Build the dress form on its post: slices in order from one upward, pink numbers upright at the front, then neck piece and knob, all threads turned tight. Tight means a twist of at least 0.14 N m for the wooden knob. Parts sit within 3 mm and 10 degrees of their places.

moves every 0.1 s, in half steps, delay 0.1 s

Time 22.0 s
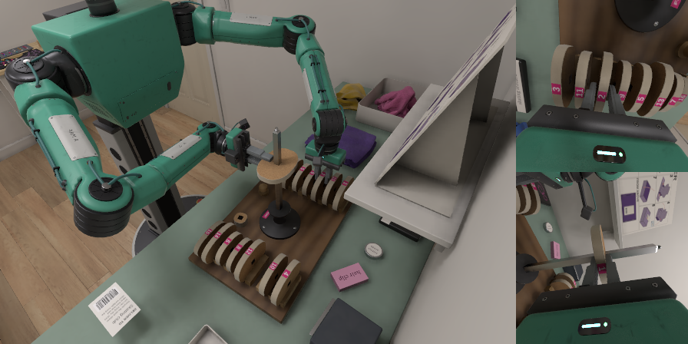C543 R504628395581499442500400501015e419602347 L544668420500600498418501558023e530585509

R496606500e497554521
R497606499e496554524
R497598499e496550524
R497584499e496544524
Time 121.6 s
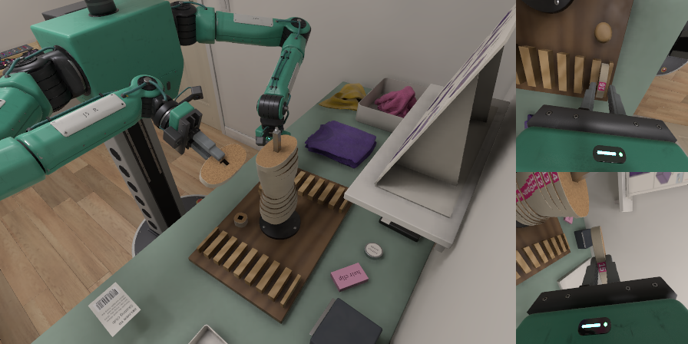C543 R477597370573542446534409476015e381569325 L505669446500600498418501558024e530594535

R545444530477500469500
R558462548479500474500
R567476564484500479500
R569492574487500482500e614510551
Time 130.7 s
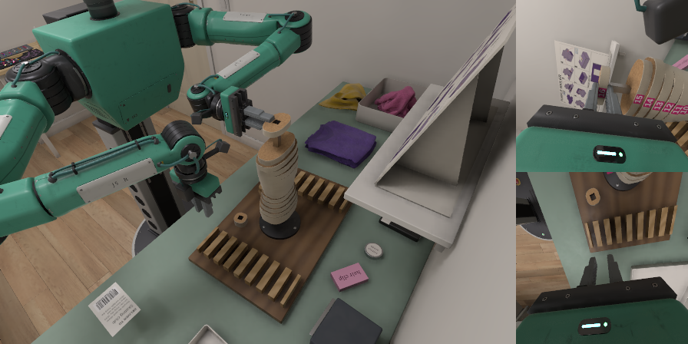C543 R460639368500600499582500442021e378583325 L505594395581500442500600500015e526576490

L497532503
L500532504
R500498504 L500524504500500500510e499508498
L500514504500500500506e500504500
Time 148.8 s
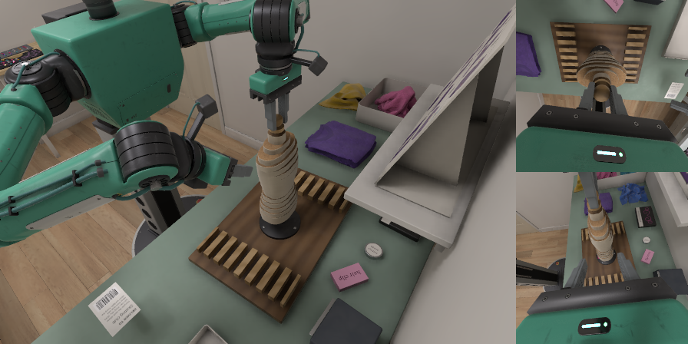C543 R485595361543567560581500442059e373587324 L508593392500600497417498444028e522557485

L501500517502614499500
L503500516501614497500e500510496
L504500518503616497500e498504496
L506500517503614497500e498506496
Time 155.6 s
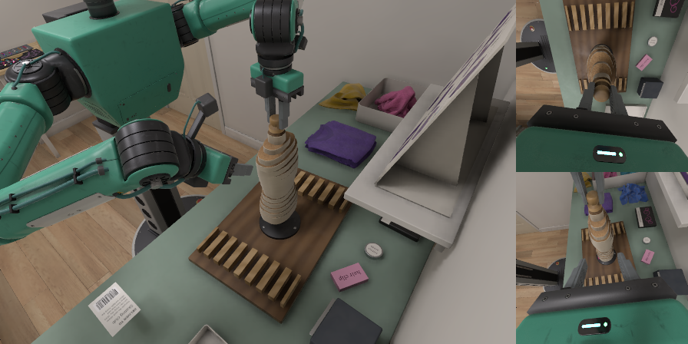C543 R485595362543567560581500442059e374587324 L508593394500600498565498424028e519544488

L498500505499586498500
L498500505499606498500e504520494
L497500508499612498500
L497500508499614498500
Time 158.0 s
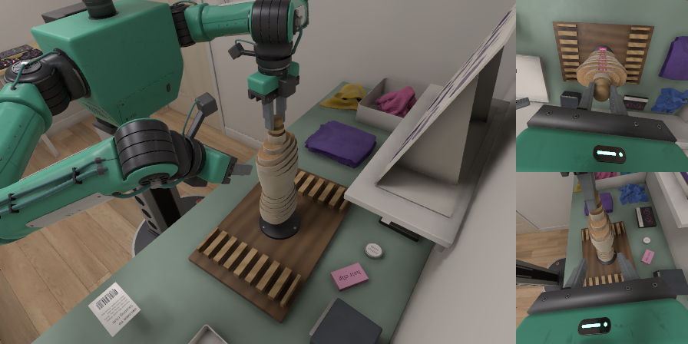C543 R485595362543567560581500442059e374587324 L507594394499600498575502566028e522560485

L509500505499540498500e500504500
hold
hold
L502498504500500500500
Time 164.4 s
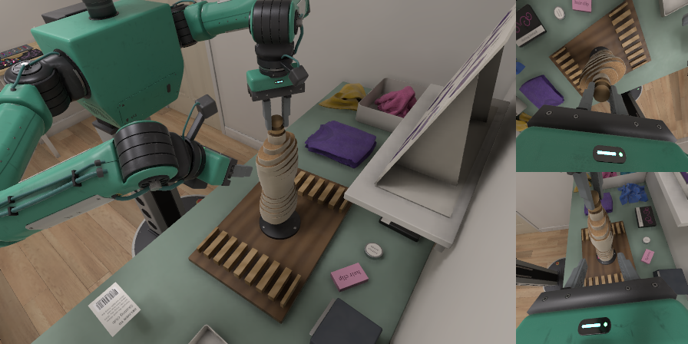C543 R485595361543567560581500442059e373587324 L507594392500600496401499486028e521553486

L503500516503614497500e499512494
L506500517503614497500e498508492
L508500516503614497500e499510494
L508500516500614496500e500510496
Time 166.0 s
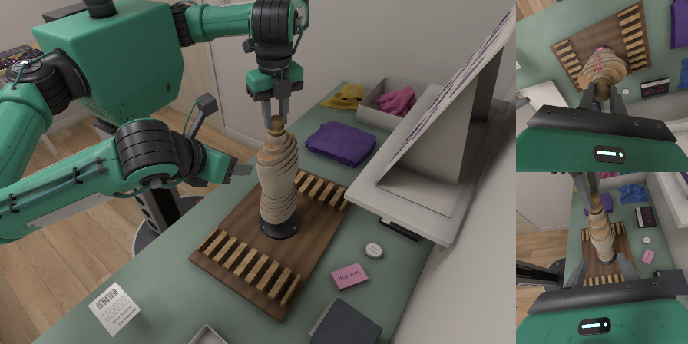C543 R485595362543567560581500442059e374587324 L507594394499600498593502538028e522561485

hold
hold
L502500504500500500500
hold
hold
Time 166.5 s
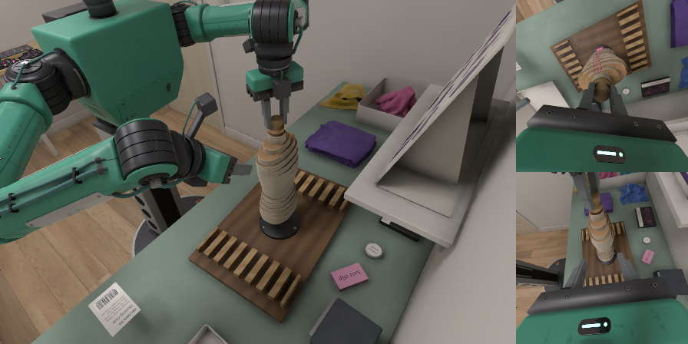C543 R485595362543567560581500442059e374587324 L507594394499600498593502537028e522561484

hold
L499498503
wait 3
L499498503500500500510
hold
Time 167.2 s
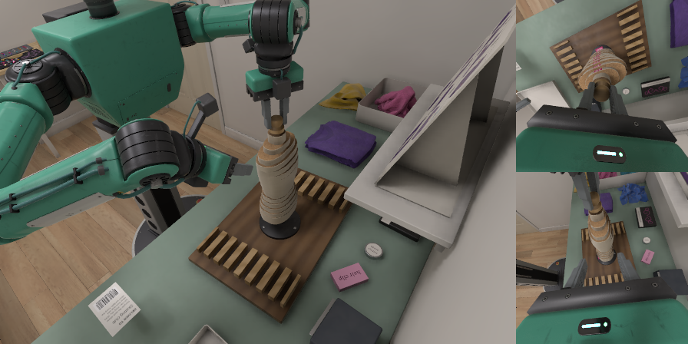C543 R485595362543568560581500442059e374587324 L507594394499600498593502537034e522561484

hold
hold
L500498504500498500500
L503500505499476498500
L506500504499448498500
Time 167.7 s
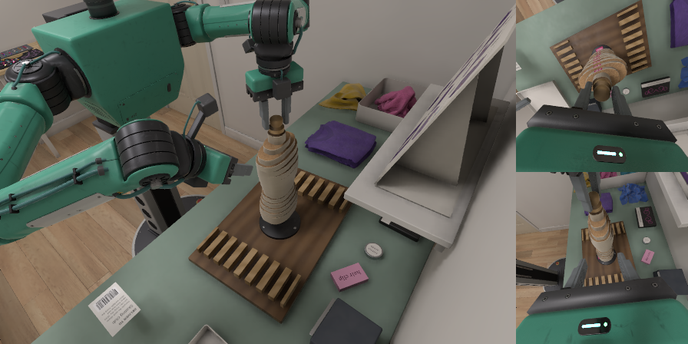C543 R485595362543567560581500442059e373587324 L507594394499600498593502538038e522561484

L506500504500422500500
L503500503499402503500e499494498
L499498503500388500500
L500498504500386500500
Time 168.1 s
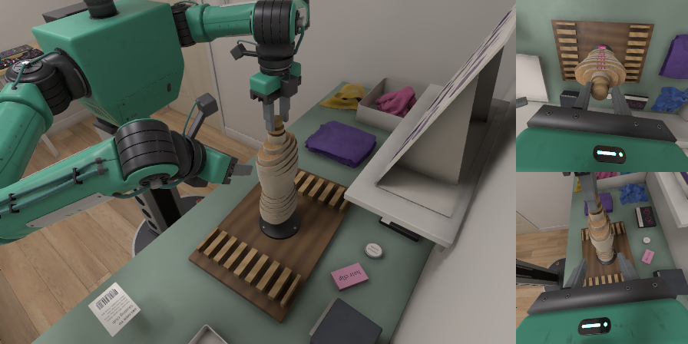C543 R485595362543567560581500442059e373587324 L508594394499600498561502579038e522561485

L500498504500388500500e498496496
L502498504501386502500
L499498503501386502500e497490499
L499500503501386502500
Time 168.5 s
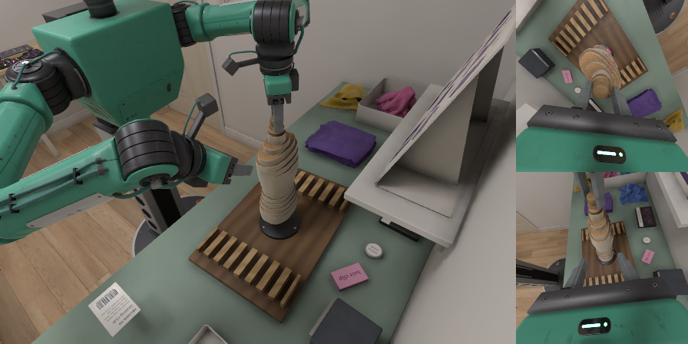C543 R485595362543568560581500442059e373587324 L508594394500600498483502598038e522559485

L499498503500386500500
L500498504500388500500e498492501
L498498505501388502500
L500498504501388502500
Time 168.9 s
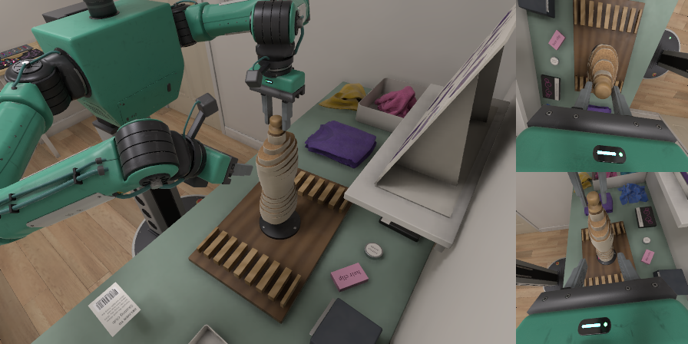C543 R485595362543568560581500442059e373587324 L508594394500600498416501554038e522557486

L499498503501386502500e497490499
L499498503500386500500
L499498503500388500500
L499498503501388502500e497492497
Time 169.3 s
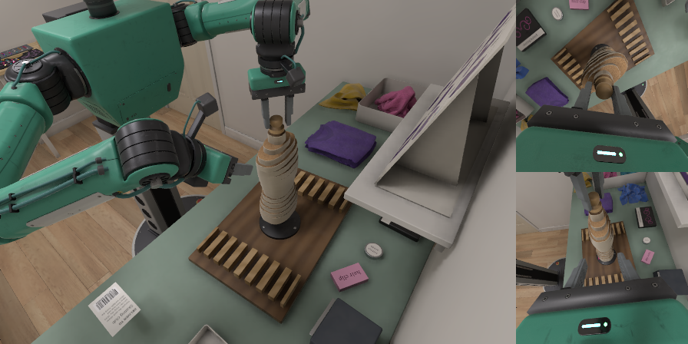C543 R485595362543567560581500442059e373587324 L508594394500600498403499474039e522555486

L501498502499386503500
L500498504500386500500e496486502
L498500505500386500500
L500498504500388500500
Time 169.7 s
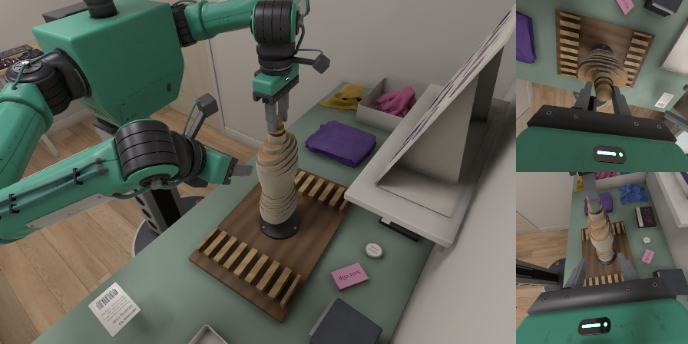C543 R485595361543568560581500442059e374587324 L508594394500600498454498411039e521552487

L502498504501388502500e496486500
L502498504501386502500
L499498503500400500500
L497498503498422501500
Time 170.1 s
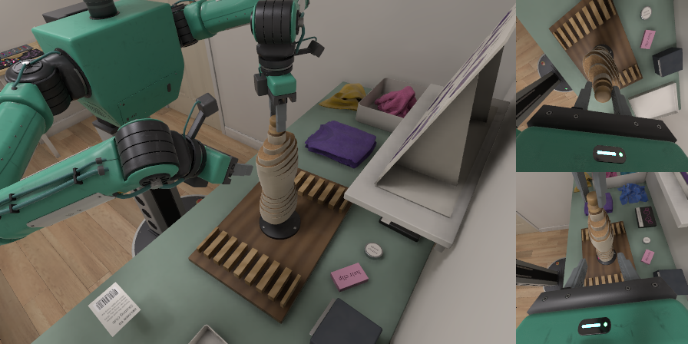C543 R485595362543568560581500442059e374587324 L508594394500600498534498406038e520549487

L497498503498454501500
L500498504500482500500
hold
L499498503500500500480
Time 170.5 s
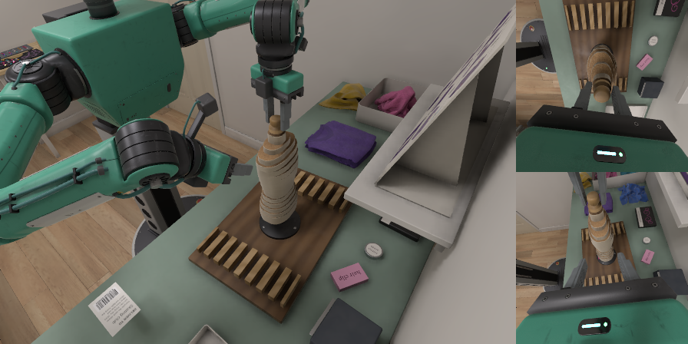C543 R485595362543568560581500442059e374587324 L508594394500600498567498425038e520548487

hold
hold
hold
L498500505500502500500
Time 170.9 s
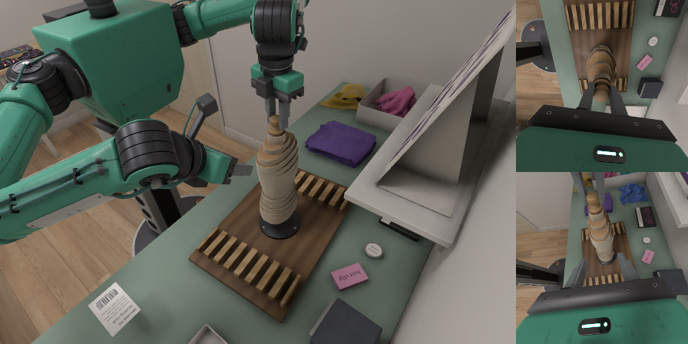C543 R485595362543567560581500442059e374587324 L508594394500600498567499426028e520548487

L498500505500522500500e498500496
L498500505500550500500
L498500505499580498500
L498500505499600498500
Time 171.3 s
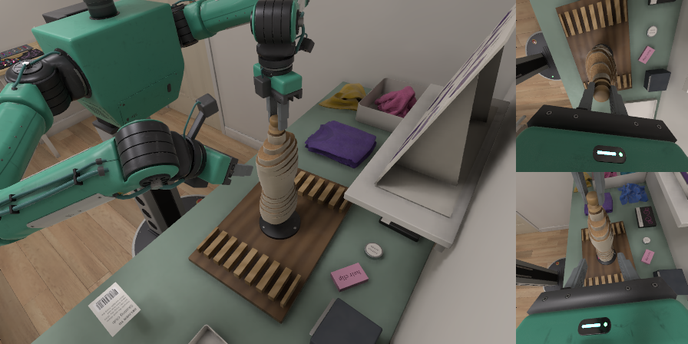C543 R485595361543567560581500442059e374587324 L508594394500600498547498412028e520548487

L496500506499612498500e503516497
L497500508499614498500
L495500509500616500500
L496500511500616500500e503518497
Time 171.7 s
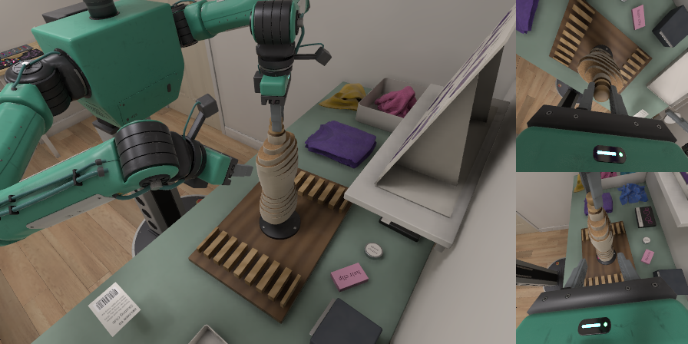C543 R485595361543567560581500442059e373587324 L508594393500600498470498405028e521551486

L497500512500616500500e502514495
L498500514500614500500e503516497
L498500514500614500500e502518495
L500500515502616499500e501520493
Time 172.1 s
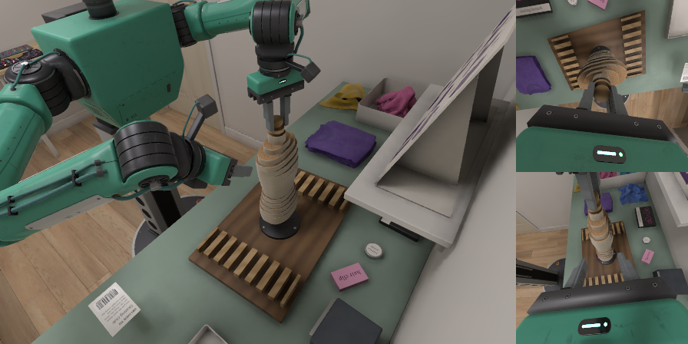C543 R485595361543567560581500442059e373587324 L508594392500600497409499459028e522554486

L501500517502614499500e501516493
L503500516502612499500e500510496
L504500518503614497500
L506500517502614495500
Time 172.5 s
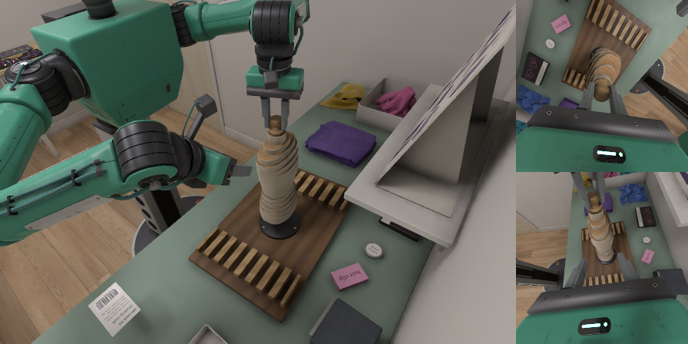C543 R485595361543567560581500442059e374587324 L507594392499600496408500539028e522556486

L508500516500612496500
L509500516500614496500e499508494
L511500515500616496500e499502498
L510500513500612496500
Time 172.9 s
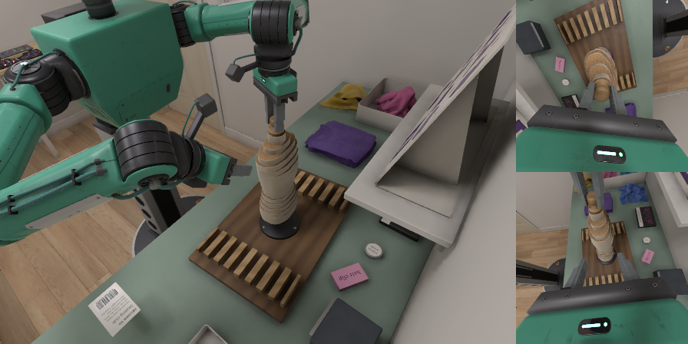C543 R485595361543567560581500442059e374587324 L506594393498600497467502594028e522559485

L512500512500612496500
L511500510498614496500
L510500508498614496500e500506500
L512500508498612496500e500502500
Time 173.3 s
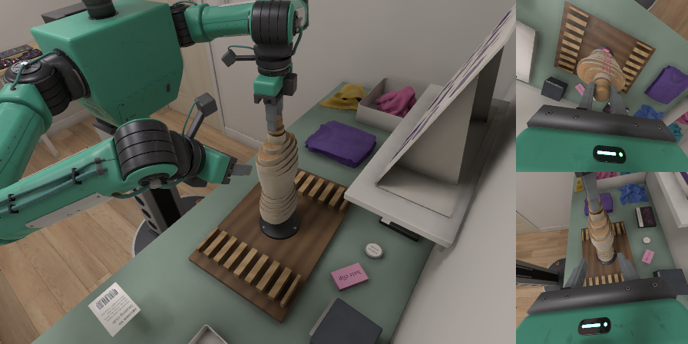C543 R485595362543567560581500442059e374587324 L506594394499600498547502588028e522561485

L510500507497598497500e500504496
L509500505497578497500e500506496
L509500505499548498500
L509500505499520498500
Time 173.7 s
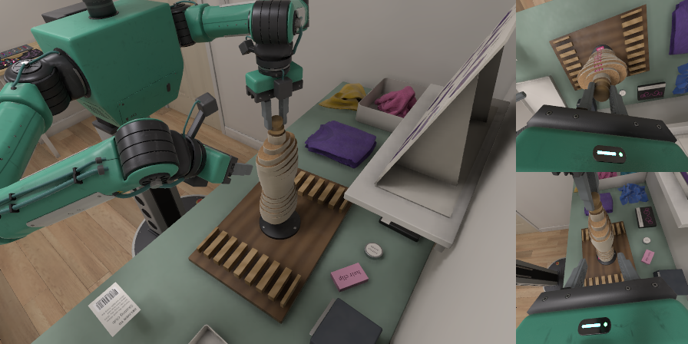C543 R485595362543567560581500442059e374587324 L507594394499600498591502542028e522562485

hold
hold
L502500504500500500500
hold
hold
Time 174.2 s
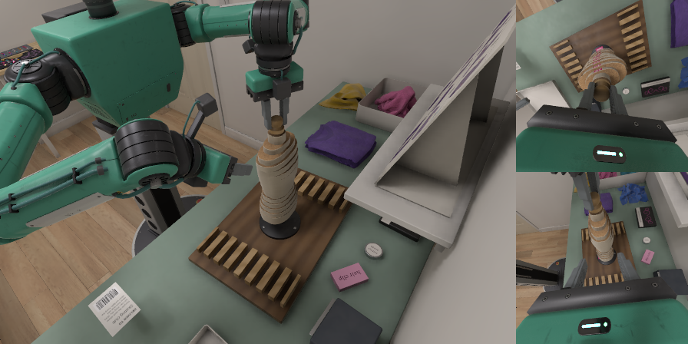C543 R485595362543567560581500442059e374587324 L507594394499600498593502538028e522562485

hold
L499498503
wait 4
L499498503500500500510
hold
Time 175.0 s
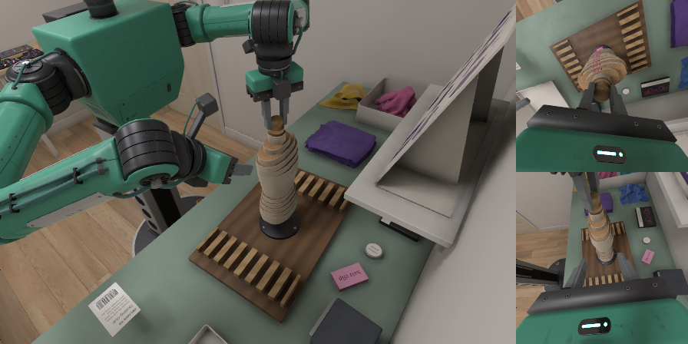C543 R485595362543568560581500442059e374587324 L507594394499600498593501538028e522562484

hold
hold
L500498504500488500500
L504500505500462500500
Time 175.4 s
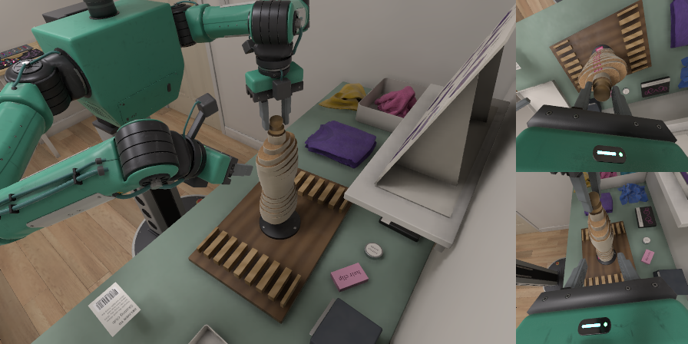C543 R485595362543567560581500442059e373587324 L507594394499600498591501541038e522562484

L506500504500432500500
L504500505500408500500e499496498
L502498504500392500500
L500498504500388500500
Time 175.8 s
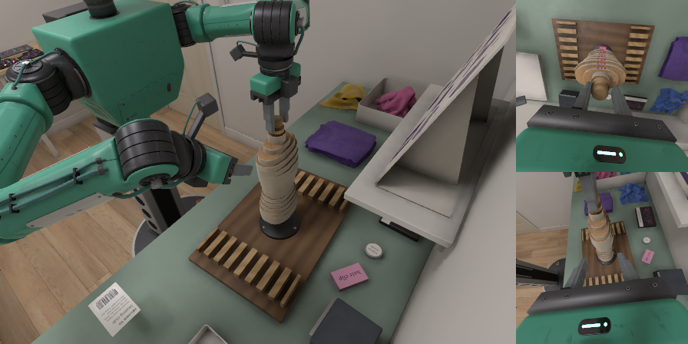C543 R485595362543568560581500442059e373587324 L508594394500600498559502581038e522561485

L499500503500388500500e498492501
L499500503501388502500
L502498504501386502500
L502498504501386502500e498496496
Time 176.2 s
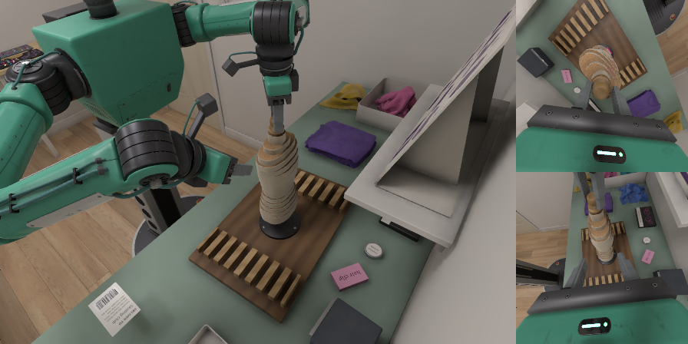C543 R485595362543567560581500442059e374587324 L508594394499600498481502598038e522560485

L500498504500388500500
L497498503500388500500e497490499
L497498503501386502500
L499496503501386502500
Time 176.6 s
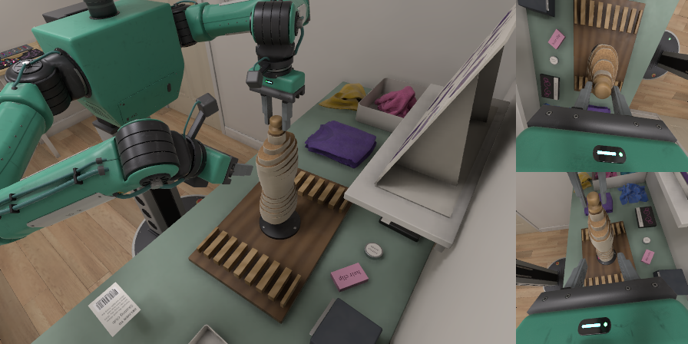C543 R485595362543568560581500442059e374587324 L508594394500600498415501552038e522558486

L500498504500386500500e498488501
L500498504500388500500
L500498504501388502500
L499500503501388502500e497492497
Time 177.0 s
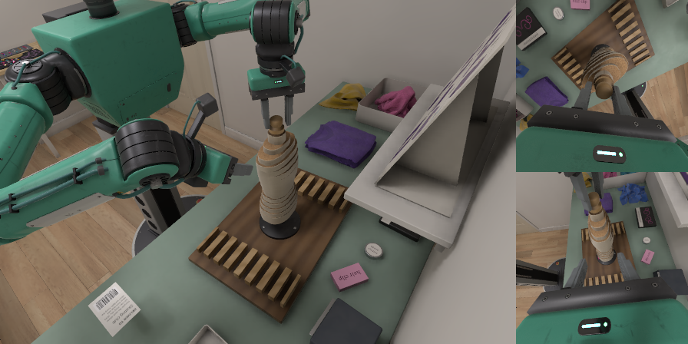C543 R485595362543567560581500442059e374587324 L508594394500600498404499472038e522556486

L499498503500386500500
L501498502500386500500
L500500504499388503500e498490501
L500500504499386503500
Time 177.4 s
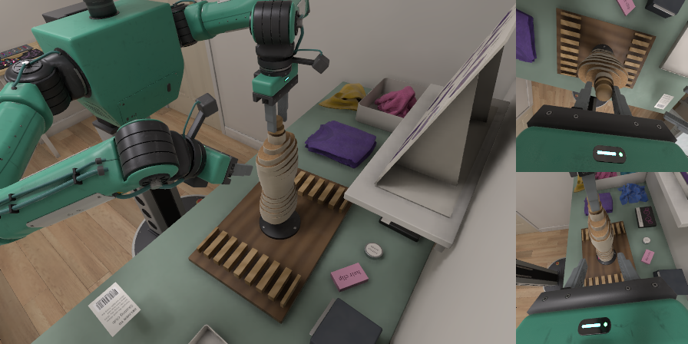C543 R485595362543567560581500442059e373587324 L508594394500600498455498411038e521554486

L500498504500386500500
L500498504500386500500e496484500
L499498503501394502500
L499498503501412502500
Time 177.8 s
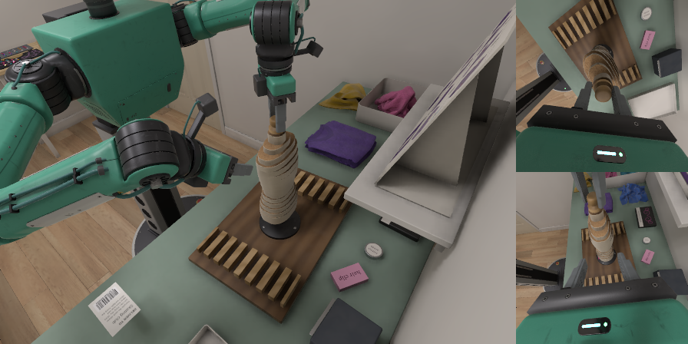C543 R485595362543568560581500442059e374587324 L508594394500600498544498410038e521549487

L499498503500440500500
L499498503500470500500
hold
hold
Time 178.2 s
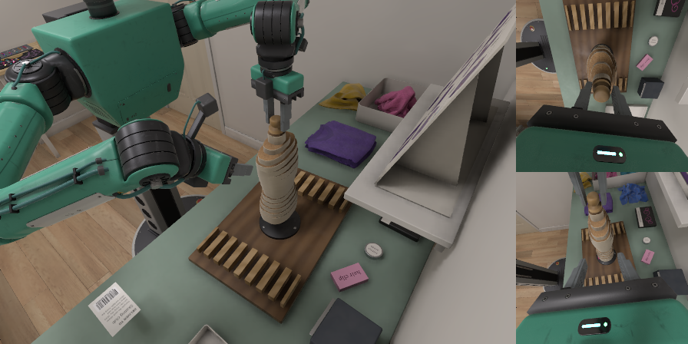C543 R485595362543567560581500442059e374587324 L508594394499600498567499426038e520549487

L500498504499500498480
hold
L500500504500500500500
hold
L498500505500514500500
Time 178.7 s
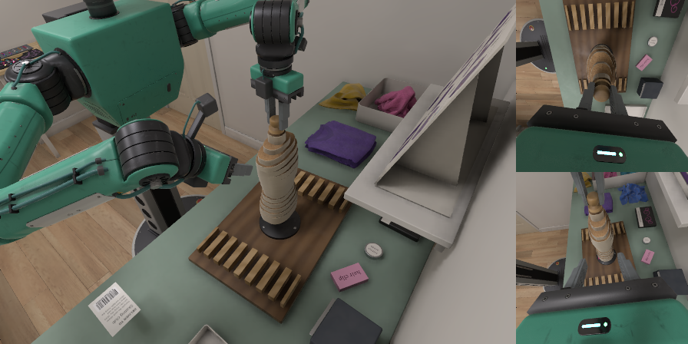C543 R485595362543567560581500442059e373587324 L508594394500600498567498426028e520549487

L498500505500538500500
L498500505500566500500e500508496
L498500505500592500500
L498500505499606498500
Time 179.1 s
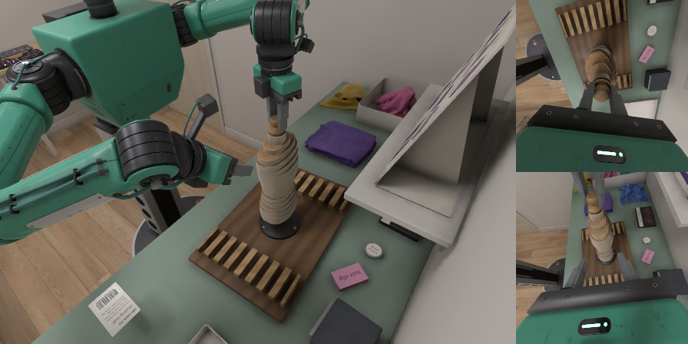C543 R486595361543567560581500442059e374587324 L508594394500600498546498411028e521549487

L497500508499612498500e503516497
L497500508499612498500
L496500511500610500500
L496500511500612500500
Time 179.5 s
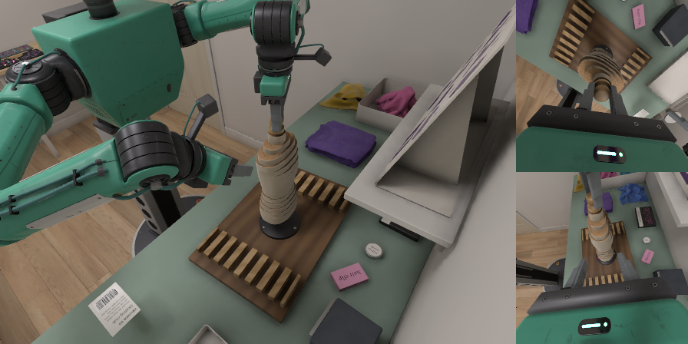C543 R485595361543567560581500442059e373587324 L508594393500600498470498405028e521552486

L497502512500612500500e502516495
L498502514500614500500e502512499
L500502513500612500500e502512499
L500502515502610499500
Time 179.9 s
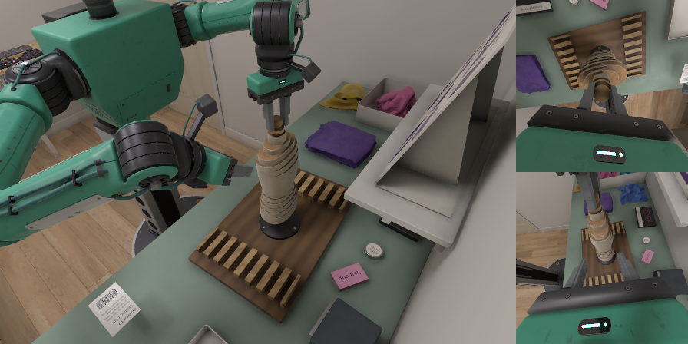C543 R485595361543567560581500442059e373587324 L508594392500600497410499457028e522555486

L501502517502610499500
L503502516504612498500
L505502515503612497500e498512492
L507502515501610497500e499506498
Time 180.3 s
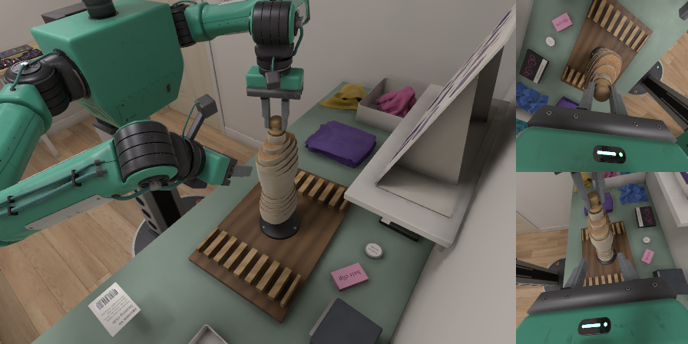C543 R485595361543567560581500442059e374587324 L507594392499600497406500535028e522558485

L508502516500610496500
L509502516500610496500
L510502513500610496500
L510502513500612496500e499508494
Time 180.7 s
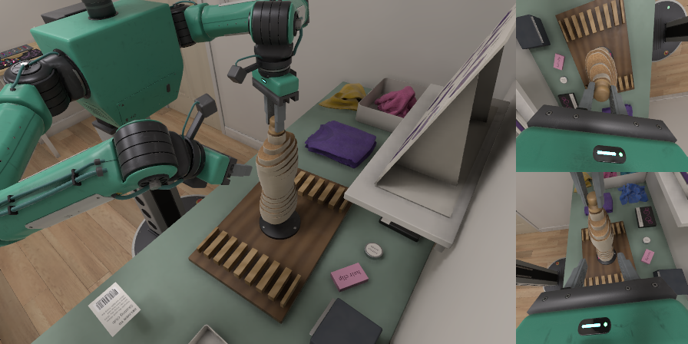C543 R485595361543567560581500442059e374587324 L506594393498600497460502592028e522560485

L511502510498612496500e500502500
L511502510498610496500e500504500
L510500508498610496500e500506500
L510500507497602497500
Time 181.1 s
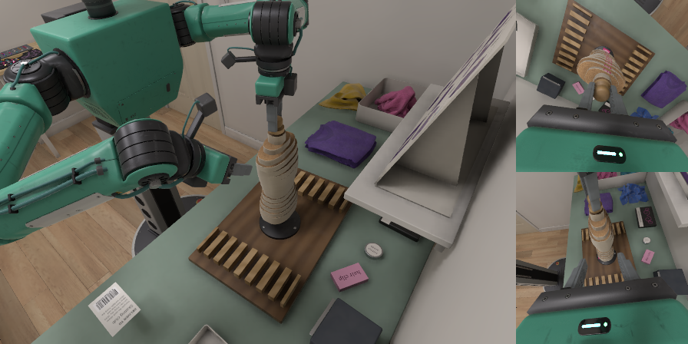C543 R485595362543567560581500442059e374587324 L506594393499600498540502592028e522561485

L510500507497584497500
L509500505497566497500
L509500505499550498500
L509500505499532498500
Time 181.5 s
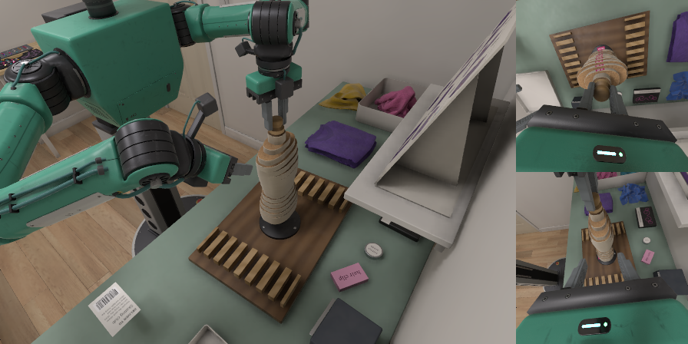C543 R485595362543567560581500442059e374587324 L507594394499600498586502551028e522562485

hold
hold
hold
L502498504500500500500
hold
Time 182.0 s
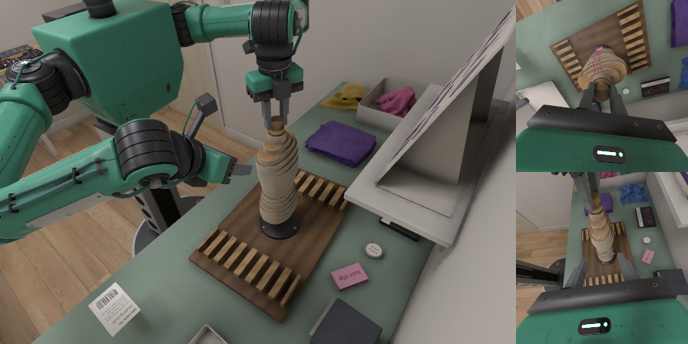C543 R485595362543567560581500442059e374587324 L507594394499600498593501538028e522563484

hold
hold
L499498503
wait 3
L499498503500500500510
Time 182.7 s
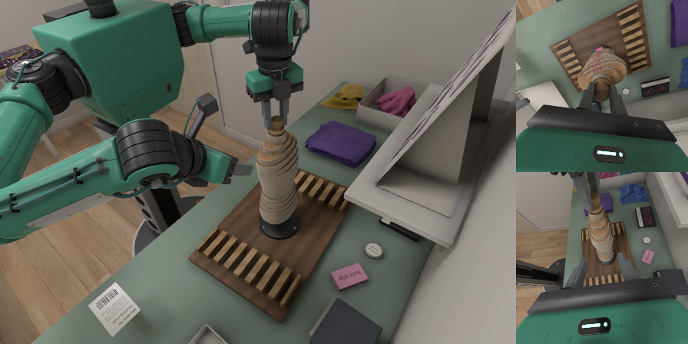C543 R486595362543568560581500442059e374587324 L507594394499600498593501538028e522563484

hold
hold
hold
L500498504500496500500
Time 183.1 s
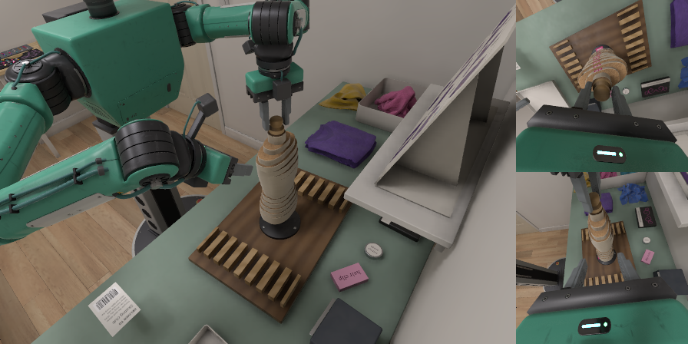C543 R485595362543567560581500442059e374587324 L507594394499600498593501538038e522562484

L503500505500476500500
L506500504500450500500
L506500504500424500500
L502498504500410500500e499498498
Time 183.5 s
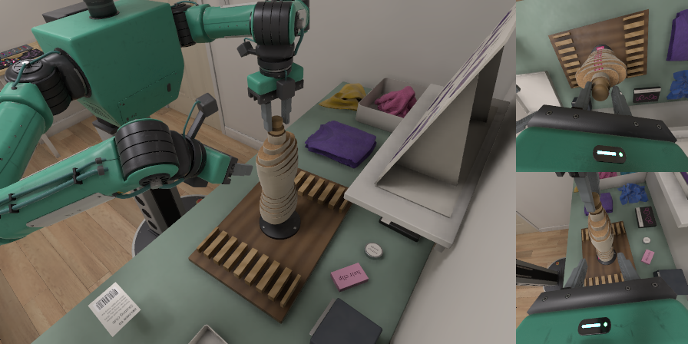C543 R485595362543568560581500442059e373587324 L508594394499600498581502559038e522563484

L500500504500416500500
L500500504500434500500
L499500503500464500500
L501500502500486500500
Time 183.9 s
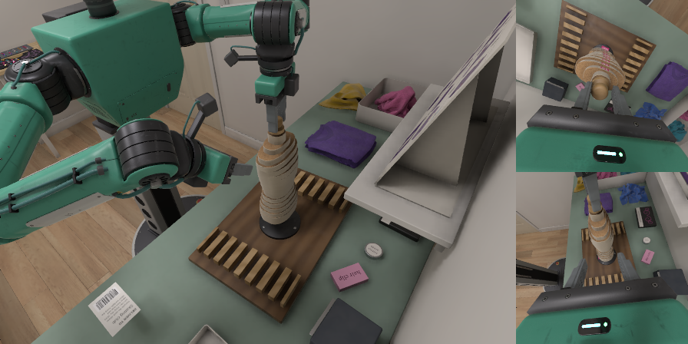C543 R485595362543567560581500442059e373587324 L508594394499600498538502593038e522562485

hold
L500498504500500500480
hold
hold
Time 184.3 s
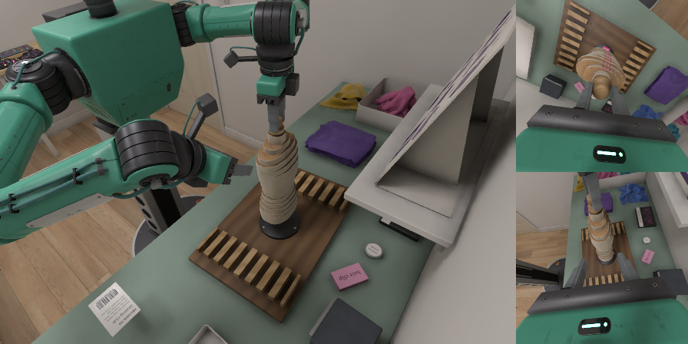C543 R485595361543567560581500442059e373587324 L507594393499600497536503593029e522562484

hold
L502500510500504500500e499498498
L502500510500522500500e499498498
L502500510499544498500
